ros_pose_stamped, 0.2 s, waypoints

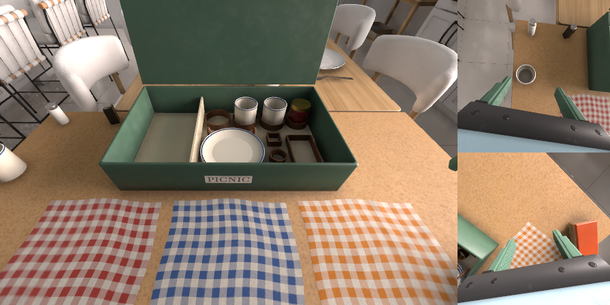R 411 -408 150, 12 -7 -99, -60 -80 -1, 75. L 486 533 182, 46 -10 -88, -18 -98 2, 88. Base. Head 0 48. Camera 242 0 392, 67 0 -74, 0 -100 0
right_pose: {position: {x: 0.4108, y: -0.4076, z: 0.1497}, orientation: {x: 0.947, y: -0.314, z: 0.067, w: 0.017}}
right_gripper: {position: 0.0753}
left_pose: {position: {x: 0.4862, y: 0.5327, z: 0.1824}, orientation: {x: 0.967, y: -0.085, z: 0.239, w: 0.031}}
left_gripper: {position: 0.0884}
base: {forward: 0.0000, left: 0.0000, turn_left: 0.000}
head: {pan: -0.001, tilt: 0.839}

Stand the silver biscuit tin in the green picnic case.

right_pose: {position: {x: 0.3682, y: -0.4307, z: 0.1468}, orientation: {x: 0.948, y: -0.314, z: 0.048, w: 0.014}}
left_pose: {position: {x: 0.4860, y: 0.5327, z: 0.1826}, orientation: {x: 0.967, y: -0.084, z: 0.239, w: 0.030}}
base: {forward: 0.0000, left: -0.0002, turn_left: 0.000}
